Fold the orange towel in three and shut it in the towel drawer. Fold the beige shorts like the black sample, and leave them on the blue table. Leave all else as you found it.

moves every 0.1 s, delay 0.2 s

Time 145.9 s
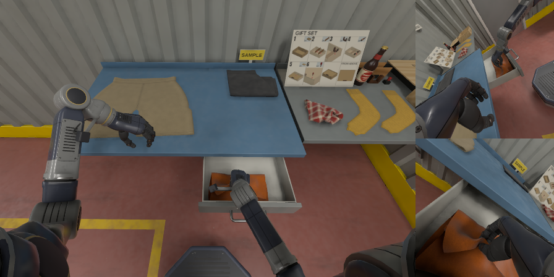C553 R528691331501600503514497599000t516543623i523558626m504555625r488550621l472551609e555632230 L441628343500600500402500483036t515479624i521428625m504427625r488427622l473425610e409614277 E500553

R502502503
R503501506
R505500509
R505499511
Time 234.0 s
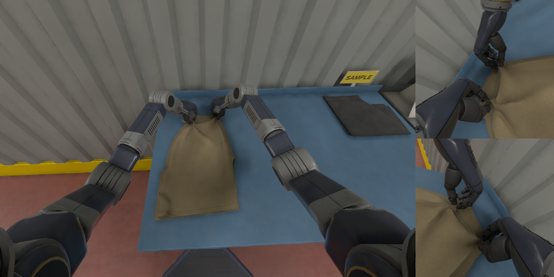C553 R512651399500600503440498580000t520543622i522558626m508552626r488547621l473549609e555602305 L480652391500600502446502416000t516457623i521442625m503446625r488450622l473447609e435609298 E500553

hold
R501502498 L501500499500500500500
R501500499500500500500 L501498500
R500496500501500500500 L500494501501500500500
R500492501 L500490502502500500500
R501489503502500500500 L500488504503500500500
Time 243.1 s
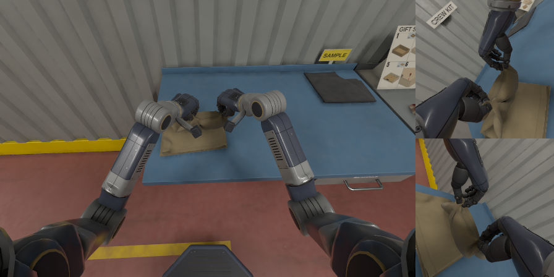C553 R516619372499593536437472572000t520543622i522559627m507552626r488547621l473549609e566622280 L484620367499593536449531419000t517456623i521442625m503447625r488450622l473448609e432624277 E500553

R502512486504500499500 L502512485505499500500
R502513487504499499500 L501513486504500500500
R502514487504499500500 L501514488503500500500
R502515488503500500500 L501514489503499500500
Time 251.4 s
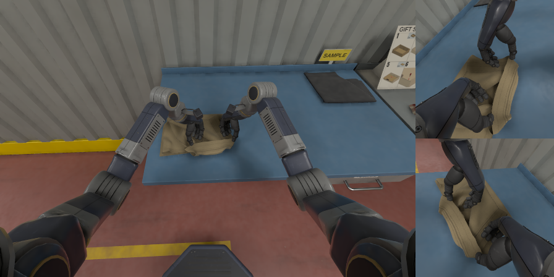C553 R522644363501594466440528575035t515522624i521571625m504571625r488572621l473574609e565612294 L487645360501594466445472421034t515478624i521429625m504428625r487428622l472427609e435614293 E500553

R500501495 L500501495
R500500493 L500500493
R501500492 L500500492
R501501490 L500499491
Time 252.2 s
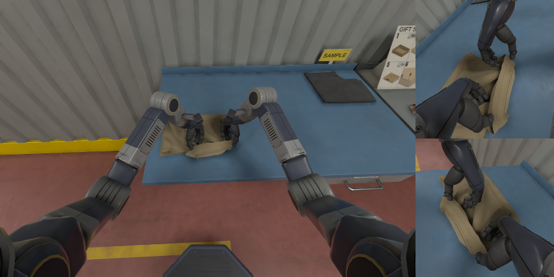C553 R522646359501593464440529575035t515522624i521571625m504571625r488572621l473574609e566614291 L487647355502593464445471422034t515478624i521429625m504428625r487428622l472427609e434616290 E500553

R501501485 L500500485
R502501485 L501500485
R501501484 L501500485
R501501484 L500501485
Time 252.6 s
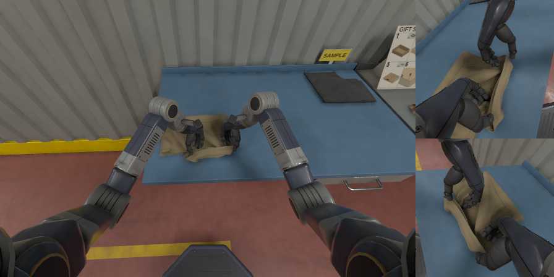C553 R522646354501593464440529575035t515522624i521571625m504571625r488572621l473574609e566618286 L487647350502593464445471422034t515478624i521429625m504428625r487428622l472427609e434619286 E500553

R501501485 L500501485
R500501486 L500500486
R500501487m499501501 L500500486
R501500488 L500501487e497503494
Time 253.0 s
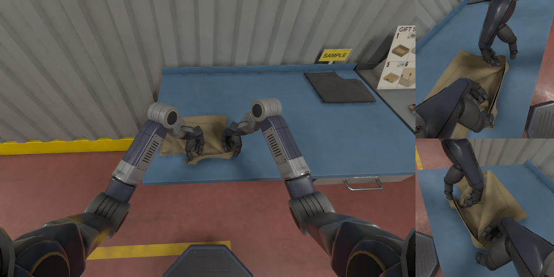C553 R523647347501593464440529575035t515522624i521571625m504571625r488572621l473574609e566621281 L487647344502594465445471421034t515478624i521429625m504428625r487428622l472427609e434622281 E500553

R501500488 L500501489r500501500
R501500490 L500500490
R500501491m500499499 L500500491
R500500493 L500500493r501501499
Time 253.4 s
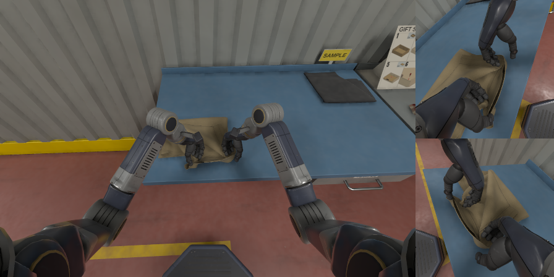C553 R523647342501593464440529575035t515522624i521571625m503572626r488572621l473574609e566623277 L487648339501594465445471422034t515478624i521429625m504428625r487427622l472427609e433624278 E500553

R501500495 L500500495
Rm501500500 Lm499501500
R500500498 L500500498r500501500
hold
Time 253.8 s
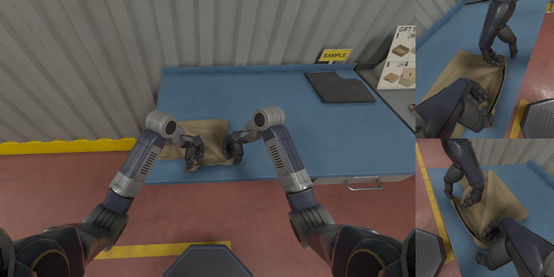C553 R523647340501593464440529575035t515522624i521571625m503571625r488572621l473574609e566625275 L487648336502594465445471422034t515478624i521429625m504428625r488428621l472427609e433625276 E500553

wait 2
Lm501500500
R500499499
R500498499 L500498499
R500496499 L500497498r500501501
R500495499 L500497498
R499495498 L500497498
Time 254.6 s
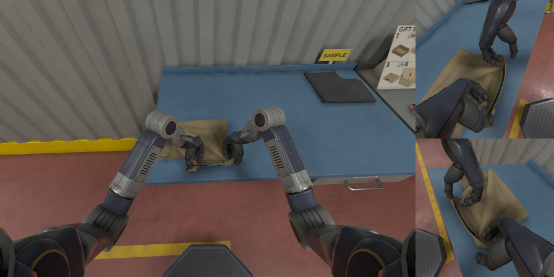C553 R523647339501593464440529575035t515522624i521571625m504571625r488572621l473574609e566625275 L487648336501593464445471422034t515478624i521429625m504429625r488428621l472427609e433625276 E500553

R499495498 L500496498
R500495498 L500496497
R501496497 L500496497
R501497496 L500497496r500500499
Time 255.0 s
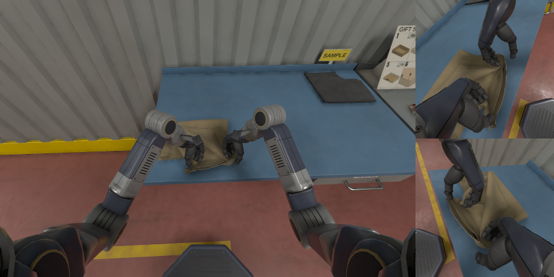C553 R523645339501593464440529575035t515522624i521571625m504571625r488572621l473574609e566624276 L487646335501593464445471422034t515478624i521429625m504429625r488429622l472427609e433625276 E500553

R500499494 L500499494
R500500492 L500500492
R500500489e503502494 L500500489r500499500
R500499487 L500500486
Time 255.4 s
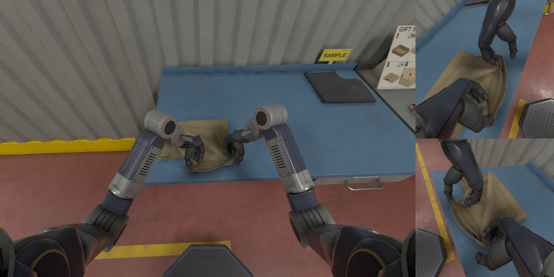C553 R523644338501593464440529575035t515522624i521571625m504571625r488572621l473574609e566625275 L487645334502593464445471422034t515478624i521429625m504429625r488429621l472427609e433625275 E500553

R501500485 L500501485
R500500485 L500501486
R500500486 L501501486
R501499488 L501500489
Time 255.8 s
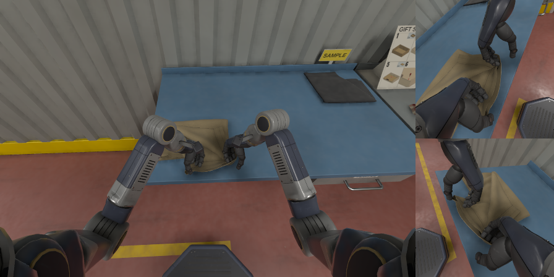C553 R523644332501593464440529575035t515522624i521571625m504571625r488572621l473574609e566627269 L487646328502593465445471422034t515478624i521429625m504429625r488428621l472427609e434628269 E500553

R501499491501500500500 L500499492501500500500
R501497494503500500500 L500497494502499501500
R502495495504501500500 L500495494503499501500
R503492495504501500500 L499492495504499500500
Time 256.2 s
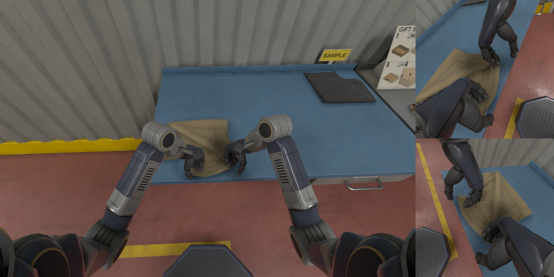C553 R524644328501594465440529575035t515522624i521571625m504571625r488572621l473574609e565628266 L488646324502594465445472421034t515478624i521429625m504429625r488428621l472427609e435629266 E500553

R504490496504501500500 L499490496505499500500
R505488496504501499500 L499488497504499501500
R505487497504501499500 L499487497504499501500
R505488498503500500500 L499487497504500500500
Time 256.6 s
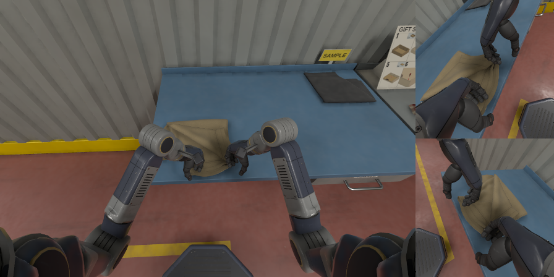C553 R525641326501596471441524577035t515522624i521571625m504571625r488572621l473574609e565629263 L487643323501596471447476419034t515478624i521429625m504429625r488428621l472427609e435630264 E500553

R505488498503500500500 L499488497503500500500
R505489498503501500500 L499489498502499500500
R504490499502501500500 L499490498502499500500
R503491499502500500500 L499491499502500501500
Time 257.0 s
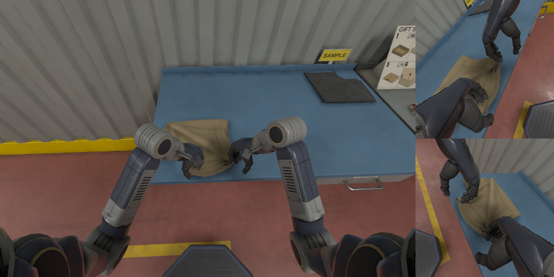C553 R527636326501597476442520579035t515522624i521571625m504571625r488572621l473574609e565629263 L487638322501597476448480417034t515478624i521429625m504429625r488428621l472427609e435629264 E500553

R502493499502500500500 L499493499
R501496499 L499495499501500500500
R501498499
hold
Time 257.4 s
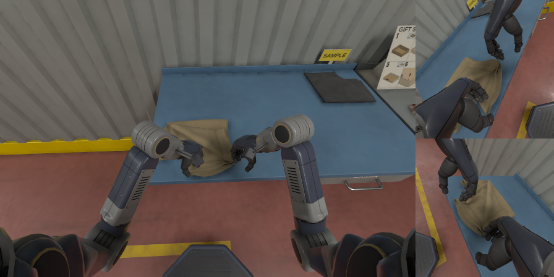C553 R529633326501598479443517580035t515522624i521571625m504571625r488572621l473574609e565629264 L487634322500598479448482416034t515478624i521429625m504429625r488428621l472427609e435629266 E500553

R500499499
hold
R501499498 L500500501
R503499498501500500500 L500499506501500500500
R505498498501501500500 L501499511502500500500
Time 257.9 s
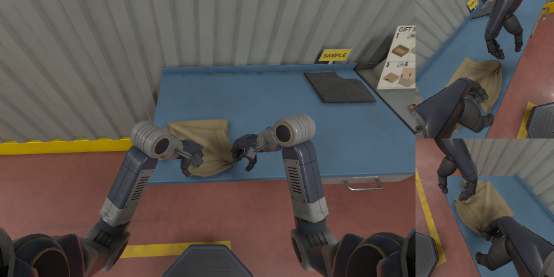C553 R529632326501598479443517580035t515522624i521571625m504571625r488572621l473574609e566629264 L486633322501598479448482416034t515478624i521429625m504429625r488428621l472427609e435629266 E500553

R507497497501502500500 L501499514502500500500
R510497496502502500500 L501498517502499500500
R511497496502502500500 L501498519503499500500
R513496496502502499500 L500499522503499500500
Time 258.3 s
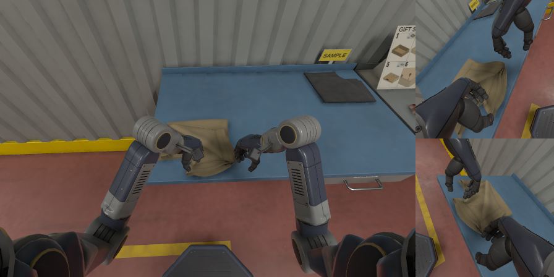C553 R531631325500598481444516581035t515522624i521571625m504571625r488572621l473574609e565629263 L487633328501598481448484416034t515478624i521429625m504429625r488428621l472427609e434628269 E500553

R514496495503502499500 L500499524503499500500
R516495495503502500500 L501499526504499500500e495491516
R517495495503503500500 L501499528505499500500
R517495495503503500500 L501499529505499500500
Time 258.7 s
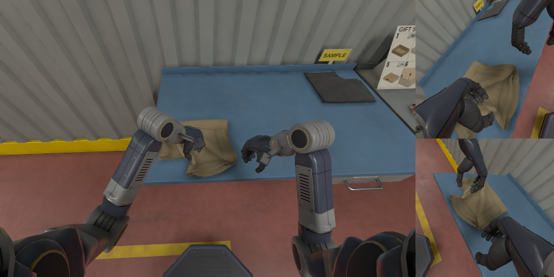C553 R537630324500599485447513584035t515522624i521571625m504571625r488572621l473574609e565630259 L487633338501599485450487414034t515478624i521429625m504429625r488428621l472427609e433625275 E500553

R517495494503503499500 L502499530505499500500
R518494494503503499500 L501499530505499500500
R518494494503503500500 L501499530504499500500
R518495494503502500500 L501501531504499500500
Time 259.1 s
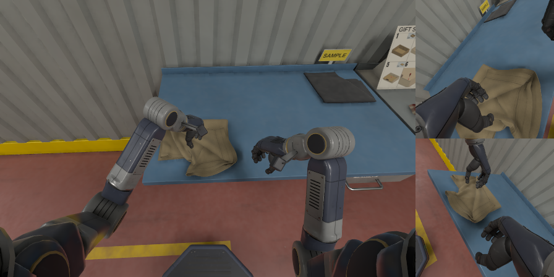C553 R545628322500599490451509587035t515522624i521571625m504571625r488572621l473574609e564631256 L488633352500600492451493413034t515478624i521429625m504429625r488428621l472427609e432621282 E500553

R517495494503502500500 L501504532504499500500
R516495495503503500500 L501506532504499500500
R516495495503503499500 L501508531504500500500
R514496495502502499500 L501510527504500500500
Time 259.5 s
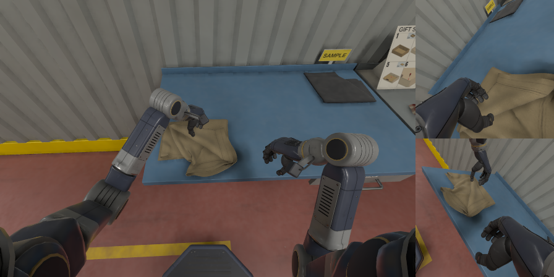C553 R553626320499600494454505589035t515522624i521571625m504571625r488572621l473574609e563632253 L489634366500600496452497412034t515478624i521429625m504429625r488428621l472427609e433617289 E500553

R513496495502502500500 L501511522504499500500
R512496496502502500500 L500512515504499500500
R510497496502502499500 L500511509
R508497497 L500511504
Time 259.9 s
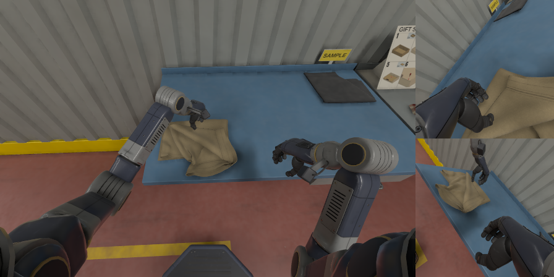C553 R559624318500600498458502591035t515522624i521571625m504571625r488572621l473574609e562632251 L489639378500600501453501412034t515478624i521429625m504429625r488428621l472427609e435614293 E500553

R506497498501501500500 L500511502501500500500
R504498498 L500512502
L500511501
L500509500
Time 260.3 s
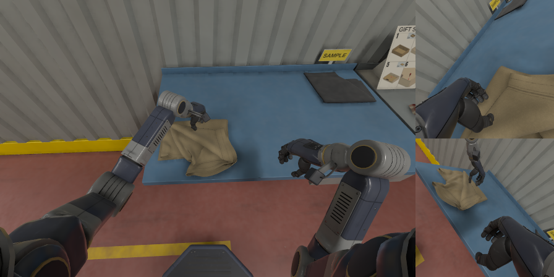C553 R563623317500600500459500591035t515522624i521571625m504571625r488572621l473574609e562632251 L489644380500600503453503412034t515478624i521429625m504429625r488428621l472427609e436614293 E500553

L500508500
L499508500
L499506499
L500503500
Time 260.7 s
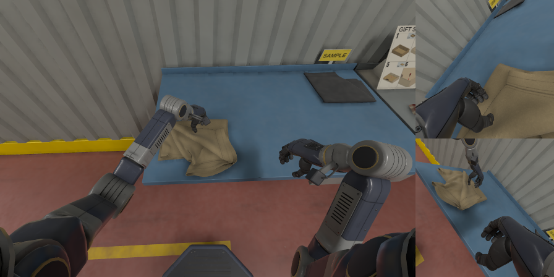C553 R563623317500600500459500591035t515522624i521571625m504571625r488572621l473574609e562632251 L489648381500600503453503412034t515478624i521429625m504429625r488428621l472427609e436615292 E500553

L500502501
L500501503
L500500505
L500500507t500499501
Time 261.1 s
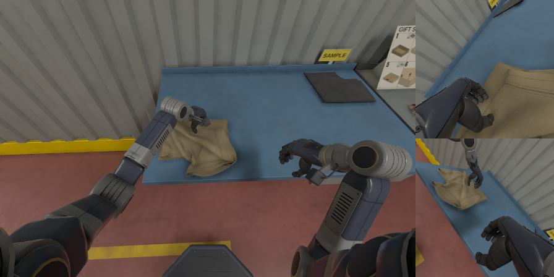C553 R563623317500600500459500591035t515522624i521571625m504571625r488572621l473574609e562632251 L490650382500600503453503412034t515478624i521429625m504429625r488428621l472427609e437615292 E500553

L500500509i500499500
L499500510
L499500511t500498500
L500500512t500497499i501499500m499499500
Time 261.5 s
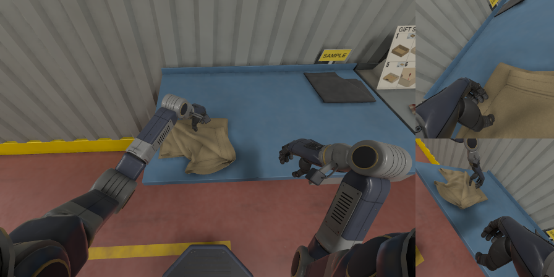C553 R563623317500600500459500591035t515522624i521571625m504571625r488572621l473574609e562632251 L490650385500600503453503412035t515479625i521429625m504429625r488428621l472427609e438613295 E500553

L500500512
L500500513
L500501513m500499500
L500500513
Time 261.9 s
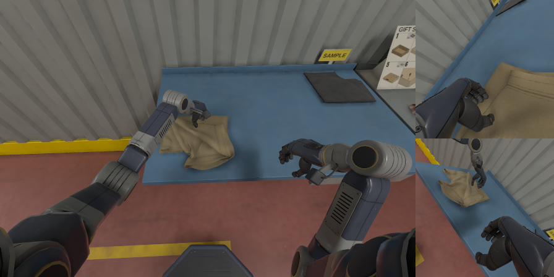C553 R563623317500600500459500591035t515522624i521571625m504571625r488572621l473574609e562632251 L490650391500600503453503412034t515478625i522429625m503429625r488428621l472427609e439610299 E500553

L500500513i499499500
L500500512
L500500511
L500500511t499497499
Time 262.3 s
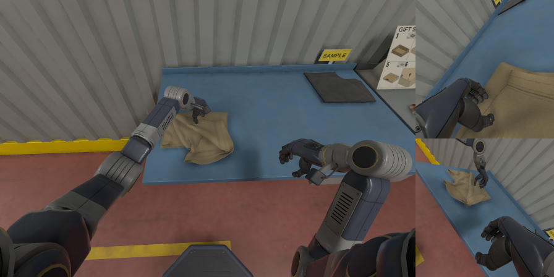C553 R563623317500600500459500591035t515522624i521571625m504571625r488572621l473574609e562632251 L490650397500600503453503412035t515478624i521428625m504428625r488428621l472427609e442605303 E500553

L500500510m501500500
L500500509
L500500507t500498500i500500501
L500500505
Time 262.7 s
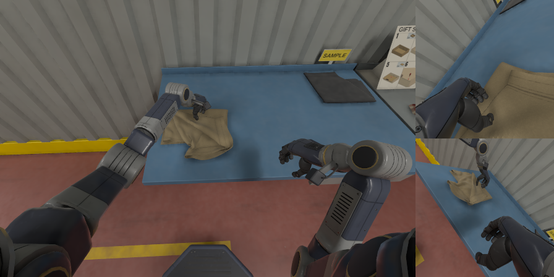C553 R563623317500600500459500591035t515522624i521571625m504571625r488572621l473574609e562632251 L490650402500600503453503412034t515477624i521428625m504428625r488428621l472427609e445601306 E500553

L499500504t500497500i500501500m500501500r500505500l500505500
L499498503t501493499i500504499m500503500r500506500
L500495501t501495499i500503499l500505500
L500490499t500497500r500503500
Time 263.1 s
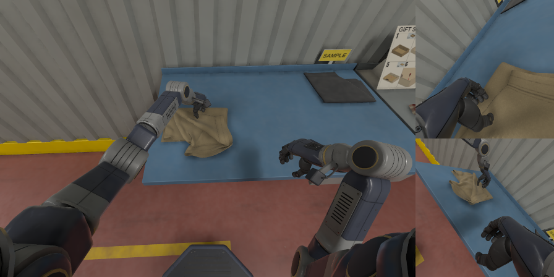C553 R563623317500600500459500591035t515522624i521571625m504571625r488572621l473574609e562632251 L490650404500600503453503412032t515476624i521429626m505429625r488430622l472429609e447598308 E500553

L500485499r500502500l500502500
L500483499t500501500r500502500
L500483499t500505500i500497500m499497500r500494500l501494500e496494504
L500484499e496494504
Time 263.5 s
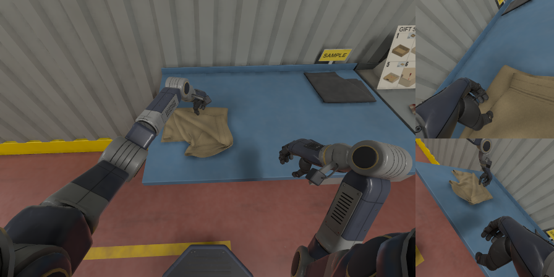C553 R563623317500600500459500591035t515522624i521571625m504571625r488572621l473574609e562632251 L491645404500600503453503412026t515472624i521432625m505431625r488435621l472433609e447597309 E500553

L500487499l500494500e498495502
L500492498l500498500
hold
hold
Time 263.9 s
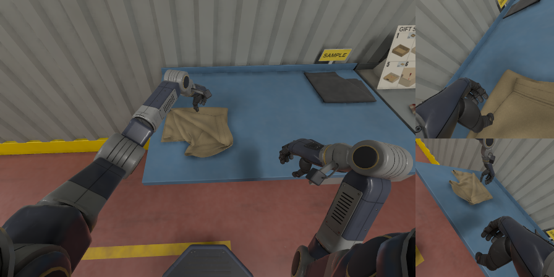C553 R563623317500600500459500591035t515522624i521571625m504571625r488572621l473574609e562632251 L491639404500600503453503412033t515477624i521429625m504428625r488429622l472426609e445595310 E500553

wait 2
L503499497
L506499494500501500500
L510499492
L512499490500502500500
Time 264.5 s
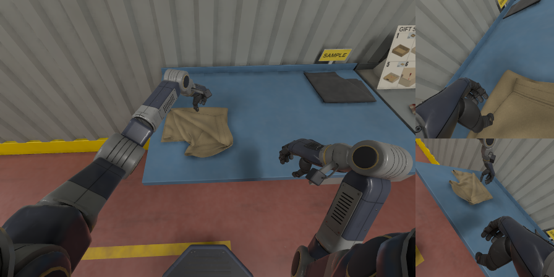C553 R563623317500600500459500591035t515522624i521571625m504571625r488572621l473574609e562632251 L491639404500600503453503412034t515477624i521429625m504428625r488428622l473426609e445595310 E500553

L514499489500503500500
L514500488500503500500
L516500487499503500500
L516499486499503500500
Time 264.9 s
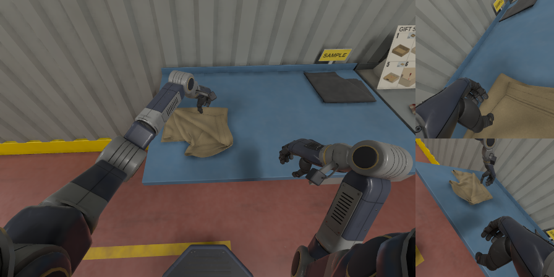C553 R563623317500600500459500591035t515522624i521571625m504571625r488572621l473574609e562632251 L496639400500600503450503413034t515477624i521429625m504428625r488428622l473426609e446597309 E500553

L516499487500503500500
L515500488500504500500
L513500489499504500500
L511500491499503500500
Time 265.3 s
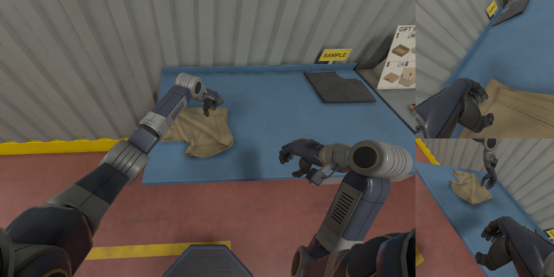C553 R563623317500600500459500591035t515522624i521571625m504571625r488572621l473574609e562632251 L504639395500600503446502416034t515477624i521429625m504428625r488428622l473426609e447599307 E500553

L508501493500503500500
L506503494
L504506495
L503509496
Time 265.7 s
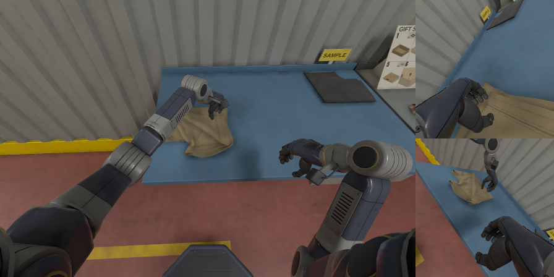C553 R563623317500600500459500591035t515522624i521571625m504571625r488572621l473574609e562632251 L509640391500600502442501419034t515477624i521429625m504428625r488428622l473426609e449600307 E500553

L503511496
L502513497
L501512498
L500510498
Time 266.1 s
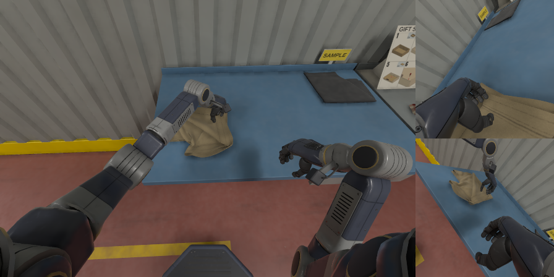C553 R563623317500600500459500591035t515522624i521571625m504571625r488572621l473574609e562632251 L511644390500600502441501419034t515477624i521429625m504428625r488428622l473426609e449602306 E500553

L500508498
L499506499
hold
Lt500501501
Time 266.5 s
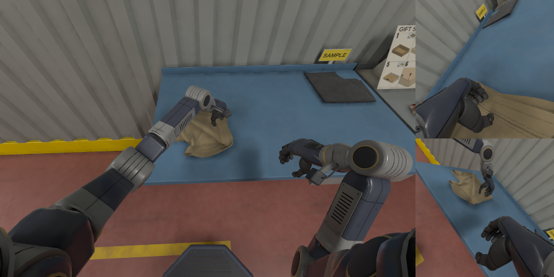C553 R563623317500600500459500591035t515522624i521571625m504571625r488572621l473574609e562632251 L511648390500600502441502419034t515477624i521429625m504428625r488428622l473426609e450603305 E500553

hold
Li500500501
Lt500496500i500503500m500504500r500504500l500504500
L499500498t500495500i500504500r500505500l500505500
L498500497t500495500i500505500m500505500r500505500l500505500
L498500496t500495500i500504500m500505500r500505500l500505500
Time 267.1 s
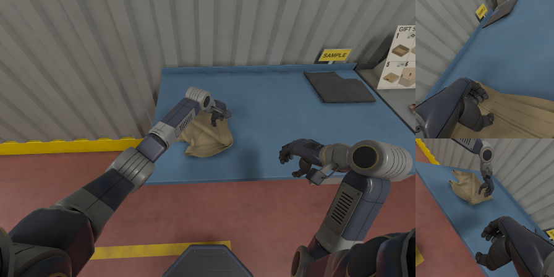C553 R563623317500600500459500591035t515522624i521571625m504571625r488572621l473574609e562632251 L511649390500600502441502419033t515477625i521429625m504429625r488429622l473427609e450603305 E500553

L498500496t500495500i500505500m500505500r500505500l500505500
L498500497t500495500i500505500m500505500r500505500l500505500
L498500497t500495500i500505500m500505500r500505500l500505500
L497500497t500495500i500506500m500505500r500505500l500505500
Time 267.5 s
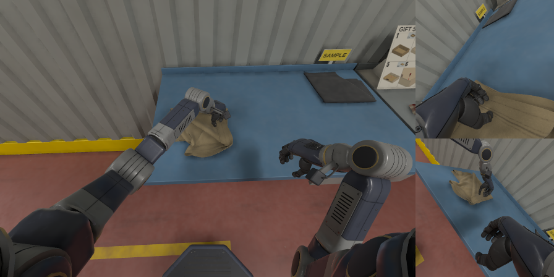C553 R563623317500600500459500591035t515522624i521571625m504571625r488572621l473574609e562632251 L511649389500600502441502419022t515471625i521434625m504435625r488436622l472434609e449604304 E500553

L497500497t500494500i500506500m500505500r500505500l500505500
L498500497t500494500i500506500m500505500r500505500l500505500
L498500497t500494500i500507500m500505500r500505500l500505500
L498500497t500494500i500507500m500506500r500505500l500505500
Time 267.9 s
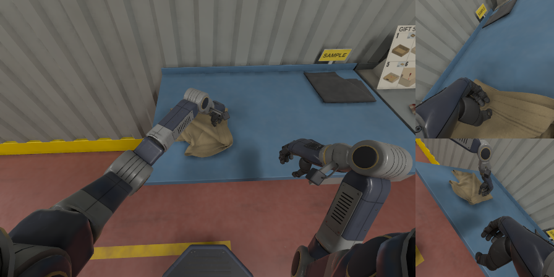C553 R563623317500600500459500591035t515522624i521571625m504571625r488572621l473574609e562632251 L510649388500600502441502419011t515466625i521440626m504440625r488442622l472440609e448605303 E500553

L498500497t500493500i500508499m500506500r500505500l500505500
Lt500492499i500508498m500506500r500505500l500505500
L499500498t500493499m500506500r500505500l501505500
Lt501491497i499507498m501503499
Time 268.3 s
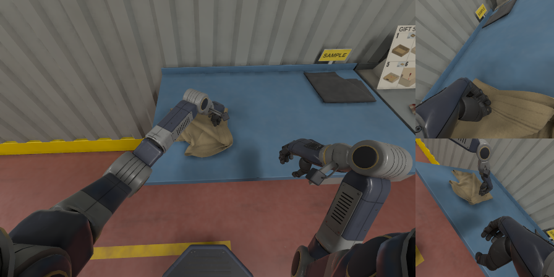C553 R563623317500600500459500591035t515522624i521571625m504571625r488572621l473574609e562632251 L509649387500600502441502419000t515460625i521447626m504447626r488448622l472446609e448606303 E500553

Lt503475489i498515494m501506496
Lt506459478i497523488m502512493
L499499499t507458476i497525487
L499496499
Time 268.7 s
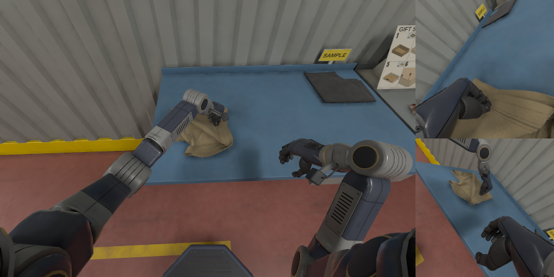C553 R563623317500600500459500591035t515522624i521571625m504571625r488572621l473574609e562632251 L509649387500600502441502419000t513455624i521450626m504451625r488453622l473451609e448606302 E500553

L499493498t508464478
L498490497m504513493
L498487497
L498485496
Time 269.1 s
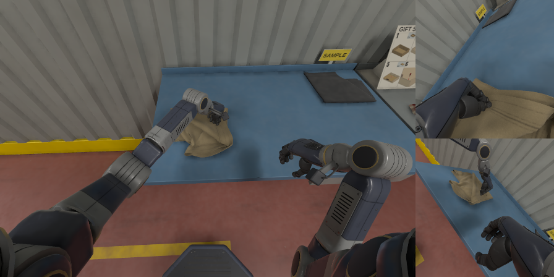C553 R563623317500600500459500591035t515522624i521571625m504571625r488572621l473574609e562632251 L509648386500600502441501419000t513448622i522452625m502451626r488453622l473451609e447606302 E500553

L497485496501500499500
L496485495502501499500
L496485494502501498500t502506502i499500500m502499500r500498500l500499500e491501498
L496487493502500498500t501509502i500497501m502498500r500496500l500496500
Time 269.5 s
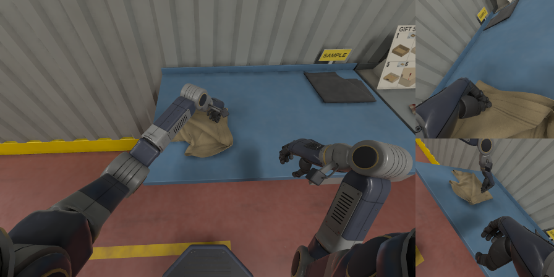C553 R563623317500600500459500591035t515522624i521571625m504571625r488572621l473574609e562632251 L508642385500600503441502419000t513448622i522452625m502451625r488453622l473451609e446606302 E500553

L496489493503500498500t501508501r500496500
L497490494t500507500i501499500
L496491495502500499500t500504500i501501500
L497494496t499505500i501500500m499499500
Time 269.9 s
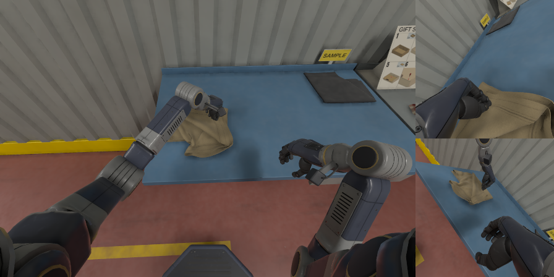C553 R563623317500600500459500591035t515522624i521571625m504571625r488572621l473574609e562632251 L507637383503600507441507420000t513451623i522449626m503450626r488450622l473448609e442608300 E500553

L498497496501500499500t499503500
Lt499502500
L499498499i501500500
Lt499502500
